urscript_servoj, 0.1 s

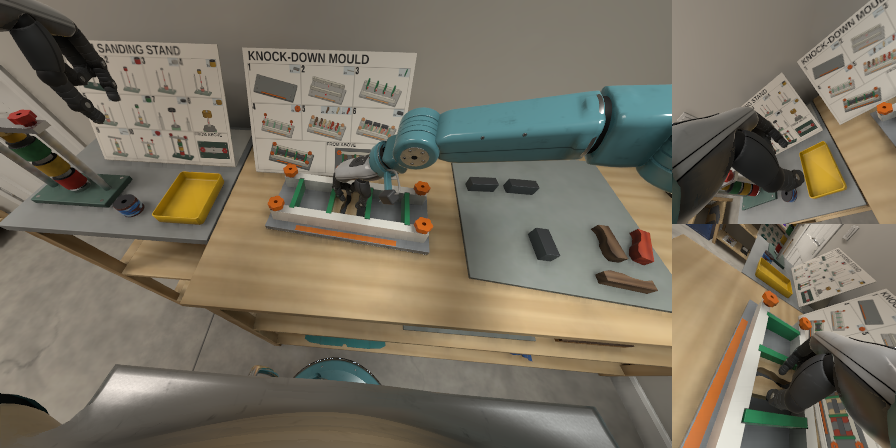R joints 108 25 -112 99 81 -36 20, 513 -4 884, 1 -2 -100, 48 88 -1, 16, tips 15 25 124, 15 68 125, 7 43 72. L joints 120 75 -76 119 79 -97 55, 466 363 1125, 1 0 -100, -97 -25 -1, 26, tips 15 -18 124, 15 -76 125, 6 -43 74. Torso joints 247. Base. Camera 164 5 1290, 57 4 -82, 7 -100 0
servoj([1.8802, 0.4281, -1.9508, 1.7328, 1.4052, -0.6248, 0.3439]) # right
rq_move(214) # right
set_thumb([0.015, 0.025, 0.124]) # right
set_index([0.015, 0.068, 0.125]) # right
set_middle([0.007, 0.043, 0.072]) # right
servoj([2.0934, 1.3003, -1.3182, 2.0776, 1.3783, -1.6844, 0.9589]) # left
rq_move(186) # left
set_thumb([0.015, -0.018, 0.124]) # left
set_index([0.015, -0.076, 0.125]) # left
set_middle([0.006, -0.043, 0.074]) # left
set_torso([0.247])
set_base([0.000, 0.000, 0.0000])

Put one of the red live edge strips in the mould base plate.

servoj([1.8218, 0.4172, -1.8766, 1.8108, 1.0532, -0.8232, 0.8916]) # right
set_middle([0.007, 0.043, 0.074]) # right
servoj([2.0927, 1.3022, -1.3182, 2.0784, 1.3784, -1.6830, 0.9582]) # left
set_middle([0.006, -0.043, 0.073]) # left
set_base([0.000, 0.000, 0.0002])
